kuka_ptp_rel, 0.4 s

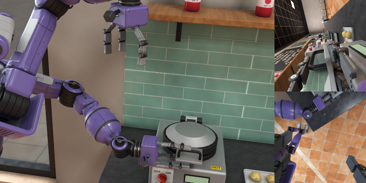R joints 159 14 99 88 38 106 105, 352 -393 607, 0 0 -100, 0 -100 0, 128. L joints 91 -3 -90 62 -31 -45 -151, 591 -445 201, 71 -70 1, 0 -2 -100, 46. Torso joints 524. Camera -239 -1246 973, 54 73 -42, 81 -58 4

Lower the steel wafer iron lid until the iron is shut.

R: PTP_REL {A1 -0.16, A2 0.29, A3 0.09, A4 -0.37, A5 0.13, A6 0.04, A7 0.12}
L: PTP_REL {A1 -0.58, A2 -1.09, A3 -1.24, A4 -2.50, A5 -1.93, A6 1.00, A7 0.67}
L: GRIP(30.1)
